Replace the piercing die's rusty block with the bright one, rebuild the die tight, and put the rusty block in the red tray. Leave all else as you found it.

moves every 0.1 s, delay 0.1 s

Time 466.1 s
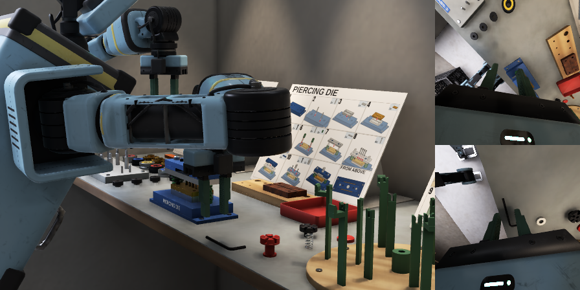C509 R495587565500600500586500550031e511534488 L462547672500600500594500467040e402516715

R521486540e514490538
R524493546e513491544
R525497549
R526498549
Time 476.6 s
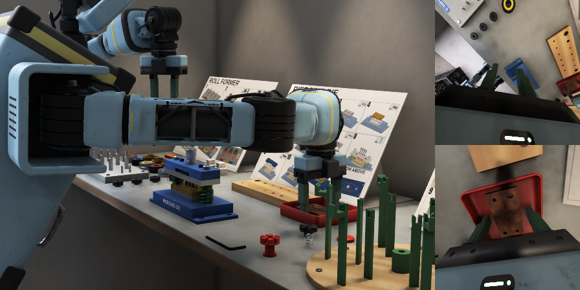C509 R552599607500600500586500551075e518541537 L462547672500600500594500467040e402516715

R500454500
R499450500e499473502
R499452500
R500461500
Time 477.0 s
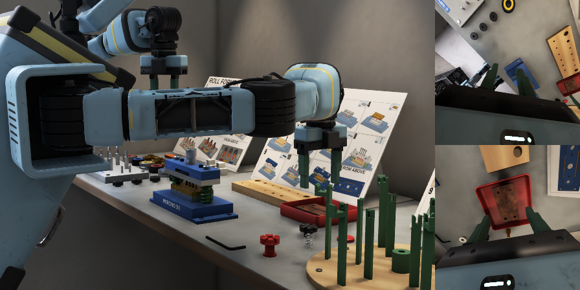C509 R552581607500600501586499551075e518532537 L462547672500600500594500467040e402516715

R500473500
R500485500
R500493500
hold
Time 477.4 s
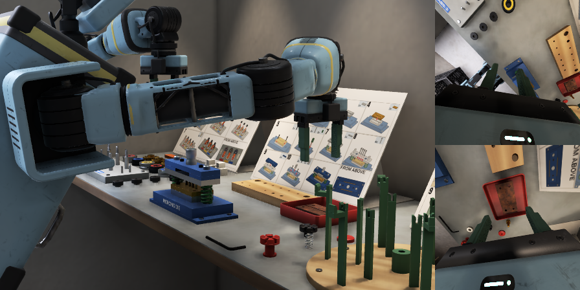C509 R552569607500600500586500551075e517526538 L462547672500600500594500467040e402516715

hold
hold
hold
hold
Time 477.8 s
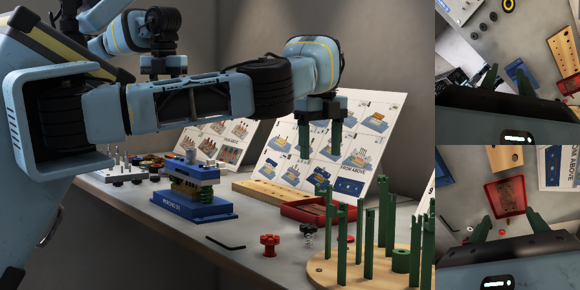C509 R552568607500600500586500551075e517526538 L462547672500600500594500467040e402516715

hold
hold
hold
hold
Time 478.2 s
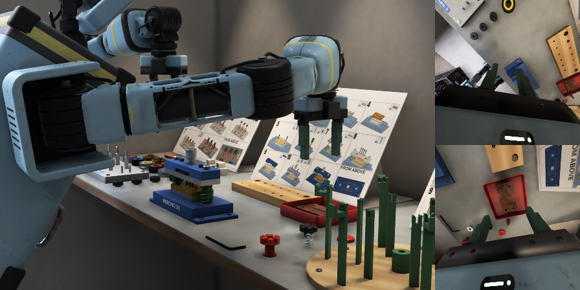C509 R552568607500600500586500551075e517526538 L462547672500600500594500467040e402516715

done
